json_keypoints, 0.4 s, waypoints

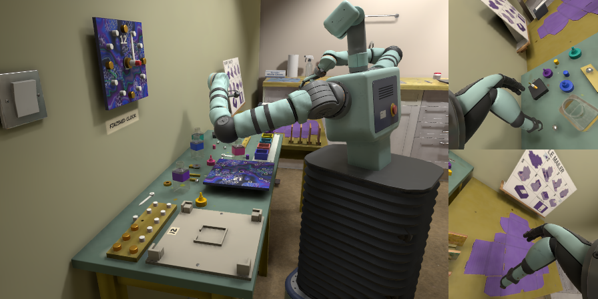R 453 -332 164, -1 0 -100, 100 0 -1, 81, tips 13 -10 103, 18 89 104, 3 90 105. L 588 199 98, -1 0 -100, -85 53 1, 67, tips 12 0 104, 18 -79 106, 4 -79 105. Base. Camera -383 1115 430, 67 -66 -34, -70 -71 -1
{"right": {"points": [453.7, -332.2, 283.7, 402.6, -331.9, 164.1, 503.2, -331.6, 163.4], "thumb": [12.6, -10.3, 103.3], "index": [17.8, 89.0, 104.3], "middle": [3.4, 89.6, 105.3]}, "left": {"points": [589.7, 198.6, 218.2, 551.4, 222.2, 98.8, 625.2, 175.8, 97.7], "thumb": [12.3, 0.4, 104.4], "index": [17.7, -79.4, 105.5], "middle": [3.6, -79.5, 105.2]}, "base": [0.0, 0.0, 0.000]}

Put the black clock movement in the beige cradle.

{"right": {"points": [469.6, -386.1, 260.7, 418.9, -386.1, 140.9, 519.5, -386.0, 140.6]}, "left": {"points": [648.4, 143.1, 162.9, 614.3, 171.3, 43.1, 682.0, 115.9, 42.7], "thumb": [12.4, 0.6, 104.3], "index": [17.7, -79.6, 105.5]}}
